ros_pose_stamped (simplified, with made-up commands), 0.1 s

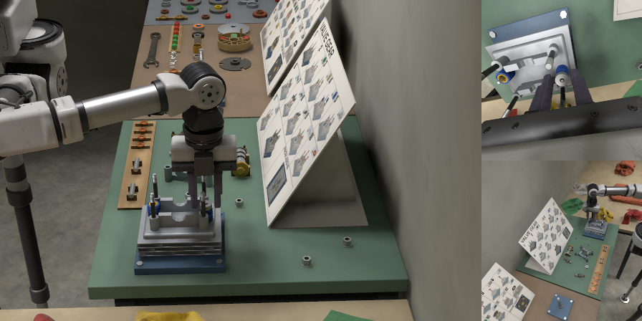R 577 -253 105, 0 0 -100, 100 1 0, 30. Base. Camera 626 -1435 890, 1 86 -51, 100 -2 -1
pose: {position: {x: 0.5769, y: -0.2535, z: 0.1045}, orientation: {x: -0.705, y: -0.709, z: 0.002, w: 0.000}}
gripper: {position: 0.0299}
base: {forward: 0.0000, left: 0.0000, turn_left: 0.000}

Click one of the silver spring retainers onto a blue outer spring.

pose: {position: {x: 0.5769, y: -0.2535, z: 0.1048}, orientation: {x: -0.705, y: -0.709, z: 0.002, w: 0.000}}
gripper: {position: 0.0349}
base: {forward: -0.0001, left: -0.0001, turn_left: 0.000}
